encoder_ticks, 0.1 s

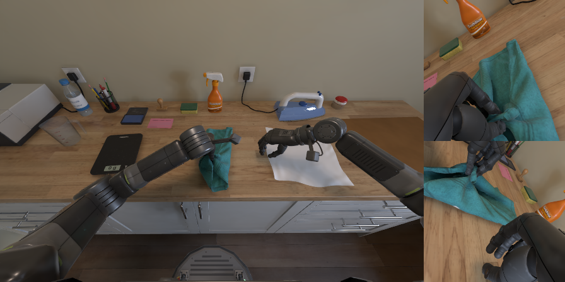R joints 40 59 -44 106 88 -56 -30, 448 -217 988, 7 12 -99, 49 86 14, 14, tips 15 32 124, 21 61 126, 4 62 126, -13 62 122, -28 64 109. L joints 46 17 -58 112 19 -97 69, 445 -2 985, 0 -15 -99, -100 -4 0, 1, tips 14 -35 125, 17 -52 126, 5 -50 126, -12 -47 122, -28 -49 109. Torso joints 389. Base. Head 0 48. Camera 71 -2 1480, 67 0 -74, 0 -100 0
2504,2718,1546,3249,3053,1414,1707,14,15,32,124,21,61,126,4,62,126,-13,62,122,-28,64,109,2568,2237,1384,3318,2259,949,2835,1,14,-35,125,17,-52,126,5,-50,126,-12,-47,122,-28,-49,109,389,0,0,2048,2047,2593

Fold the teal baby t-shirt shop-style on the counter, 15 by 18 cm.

2504,2718,1546,3248,3053,1414,1706,14,15,32,124,21,61,126,4,61,126,-13,62,122,-28,64,109,2539,2307,1421,3362,2304,1017,2825,0,17,-59,115,19,-36,120,5,-43,122,-12,-47,122,-28,-49,109,389,0,0,2048,2045,2591
